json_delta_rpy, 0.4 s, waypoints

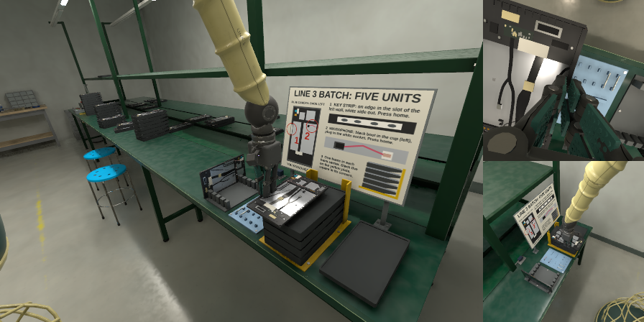R 686 -305 148, 1 -1 -100, 21 98 -1, 6. Camera 192 -614 503, 71 57 -41, 59 -80 -9

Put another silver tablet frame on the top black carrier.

{"arm": {"position": {"x": 24.6, "y": -37.7, "z": -9.0}, "rotation": {"roll": -0.4, "pitch": 0.0, "yaw": -0.1}, "grip": 0.00}}
